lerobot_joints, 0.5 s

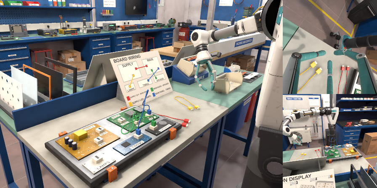R joints 45 88 -67 61 -73 101 74, 264 -620 987, -39 36 -85, 28 92 27, 29, tips 0 -21 200, 18 10 199, -18 11 199. Torso joints 481. Base. Camera 84 521 1377, 43 -83 -37, -88 -47 2
{"j1.pos": 44.5, "j2.pos": 87.9, "j3.pos": -66.5, "j4.pos": 61.5, "j5.pos": -72.8, "j6.pos": 100.6, "j7.pos": 73.8, "grip.pos": 17, "thumb_x.pos": 0.0, "thumb_y.pos": -21.1, "thumb_z.pos": 199.6, "index_x.pos": 17.8, "index_y.pos": 10.3, "index_z.pos": 199.2, "middle_x.pos": -18.4, "middle_y.pos": 10.5, "middle_z.pos": 199.3, "t1.pos": 481.1, "forward.pos": 0.0, "left.pos": 0.0, "turn_left.pos": 0.0}

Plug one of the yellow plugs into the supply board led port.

{"j1.pos": 44.4, "j2.pos": 89.0, "j3.pos": -66.6, "j4.pos": 63.7, "j5.pos": -72.3, "j6.pos": 100.0, "j7.pos": 75.0, "grip.pos": 16, "thumb_x.pos": 0.0, "thumb_y.pos": -20.5, "thumb_z.pos": 198.8, "index_x.pos": 17.4, "index_y.pos": 9.9, "index_z.pos": 198.7, "middle_x.pos": -18.4, "middle_y.pos": 10.5, "middle_z.pos": 199.3, "t1.pos": 481.1, "forward.pos": 70.9, "left.pos": -56.5, "turn_left.pos": 2.3}
